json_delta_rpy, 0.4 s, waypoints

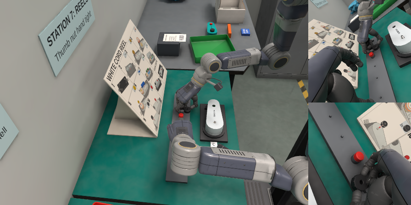R 443 -83 7, -1 0 -100, 87 50 -1, 17, tips 17 23 106, 17 68 108, 6 43 74, -10 40 66, -22 39 60. L 452 166 122, 4 -34 -94, -9 94 -34, 65, tips 15 -7 125, 24 -87 126, 7 -86 125, -10 -40 66, -21 -39 60. Base. Camera 459 691 794, 12 -72 -69, -99 -11 -6

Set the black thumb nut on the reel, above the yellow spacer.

{"right": {"position": {"x": 0.0, "y": 0.1, "z": 0.0}, "grip": 0.13, "thumb": {"thumb_x": -0.1, "thumb_y": 3.1, "thumb_z": -0.7}, "index": {"index_x": 0.2, "index_y": -5.4, "index_z": -1.4}, "middle": {"middle_x": 0.0, "middle_y": 0.0, "middle_z": -3.0}, "ring": {"ring_x": 0.0, "ring_y": 0.0, "ring_z": -3.0}, "little": {"little_x": 1.0, "little_y": 1.0, "little_z": -2.0}}, "left": {"grip": 0.68, "thumb": {"thumb_x": 0.1, "thumb_y": -0.4, "thumb_z": 0.0}, "index": {"index_x": 0.0, "index_y": 0.3, "index_z": 0.0}, "middle": {"middle_x": 0.0, "middle_y": -0.2, "middle_z": 0.0}, "ring": {"ring_x": 0.0, "ring_y": -0.1, "ring_z": -0.6}, "little": {"little_x": 0.3, "little_y": 0.1, "little_z": -0.1}}}
